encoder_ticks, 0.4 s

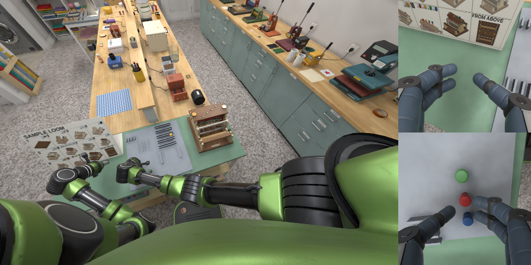R joints -66 32 53 -36 -65 -113, 385 308 57, 0 0 -100, -99 -14 0, 24, tips 0 -21 145, 12 20 147, -12 20 147. L joints 51 -5 118 41 -100 59, 417 502 175, 44 37 -82, 39 -90 -19, 22, tips 0 20 146, 12 -18 146, -12 -19 146. Torso joints 768. Base. Camera 100 -8 899, 51 -9 -85, -17 -99 0
1302,2408,2650,1634,1307,766,24,0,-21,145,12,20,147,-12,20,147,2630,1990,3392,2511,915,2720,22,0,20,146,12,-18,146,-12,-19,146,768,0,0,2048

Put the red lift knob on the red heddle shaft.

1303,2406,2655,1635,1306,764,24,0,-21,145,12,20,147,-12,20,147,2628,1989,3393,2511,916,2721,22,0,20,146,12,-19,147,-12,-19,147,768,0,0,2048
